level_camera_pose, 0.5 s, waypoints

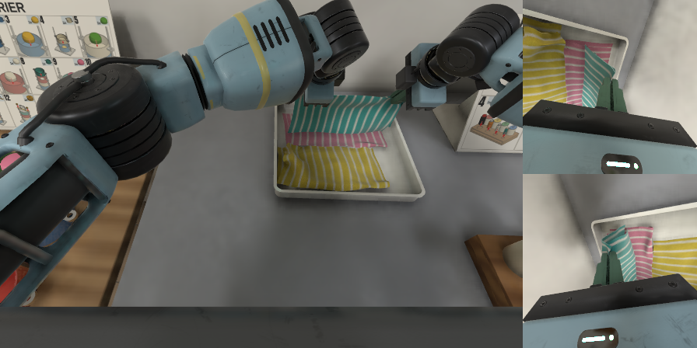R 311 355 463, 2 85 52, -2 52 -85, 2. L 108 347 468, 1 84 54, 4 -54 84, 2. Base. Head 0 55. Camera 487, 0 82 57, 100 0 0
R578589366502585552498552415002 L527587367501584554504446584002 B500500500 E500500

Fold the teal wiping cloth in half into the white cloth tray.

R578594355502586551498551414003 L527592357501584554503446584003
